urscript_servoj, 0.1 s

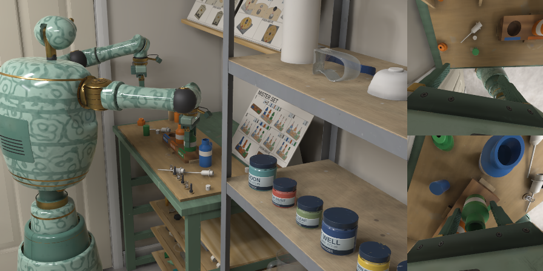R joints 103 78 -106 113 -121 94 -99, 411 -403 87, 1 1 -100, -97 -26 -1, 66. L joints 100 -8 -73 56 131 -132 62, 527 -65 233, 1 0 -100, -76 -64 0, 110. Torso joints 320. Base. Camera -1301 -1531 873, 80 49 -35, 53 -85 0
servoj([1.7968, 1.3645, -1.8494, 1.9654, -2.1165, 1.6492, -1.7268]) # right
rq_move(102) # right
servoj([1.7480, -0.1363, -1.2773, 0.9741, 2.2832, -2.3079, 1.0741]) # left
rq_move(0) # left
set_torso([0.320])
set_base([0.000, 0.000, 0.0000])

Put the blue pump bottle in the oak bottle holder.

servoj([1.8037, 1.3653, -1.8462, 1.9665, -2.1166, 1.6605, -1.7321]) # right
servoj([1.7478, -0.1307, -1.2767, 0.9762, 2.2841, -2.3092, 1.0715]) # left
set_base([0.000, 0.000, -0.0001])
